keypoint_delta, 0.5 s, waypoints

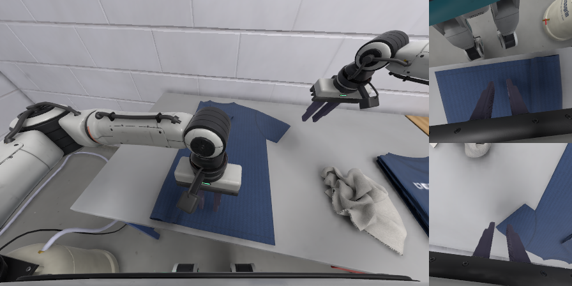R 365 341 436, 4 94 33, -99 1 11, 28. L -16 409 138, -3 100 -8, -99 -1 17, 29. Base. Head 0 48. Camera 1289, 0 74 67, 100 0 0

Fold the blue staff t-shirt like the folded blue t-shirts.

R482592574511478544512477549 L629524471498498482498498482 B500500500
